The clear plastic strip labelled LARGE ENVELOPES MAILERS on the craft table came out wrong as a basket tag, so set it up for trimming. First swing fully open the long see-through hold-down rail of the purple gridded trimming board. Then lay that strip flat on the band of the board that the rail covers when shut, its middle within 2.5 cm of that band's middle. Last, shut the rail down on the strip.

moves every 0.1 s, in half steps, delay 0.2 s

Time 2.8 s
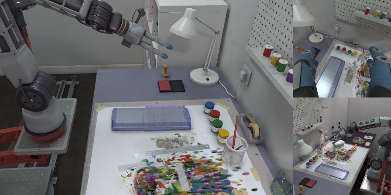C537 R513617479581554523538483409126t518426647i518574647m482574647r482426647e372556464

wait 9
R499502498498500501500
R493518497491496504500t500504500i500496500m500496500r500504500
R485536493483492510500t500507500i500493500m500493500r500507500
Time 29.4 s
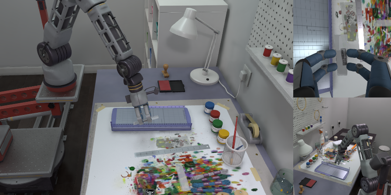C537 R504697465526594479505477403021t518480630i518517631m482518631r482481631e435570517

R520550562526506533500
R513554542520504525500r500504498
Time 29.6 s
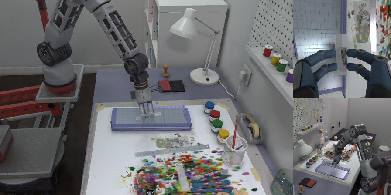C537 R506700475518597486504485401021t518480630i518517631m482517631r482481631e439572519

R508548521511502515500
R504536509
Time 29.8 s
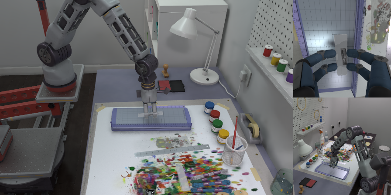C537 R509706483504600497503497400021t518480630i518517631m482517631r482481631e449579518

R501520502
hold
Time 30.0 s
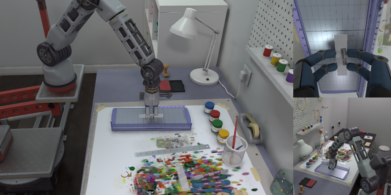C537 R509710485500600500503500400021t518480630i518517631m482518631r482481631e451581517

R499500498
hold
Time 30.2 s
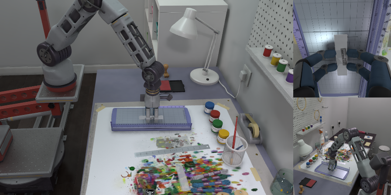C537 R509712485499600500503500400021t518480630i518517631m482518631r482481631e452582517

hold
R500502500
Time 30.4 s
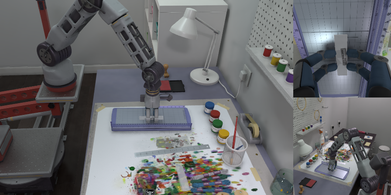C537 R509712485499600500503500400021t518480630i518517631m482518631r482481631e452582516

R500504500
R500506500502500499500
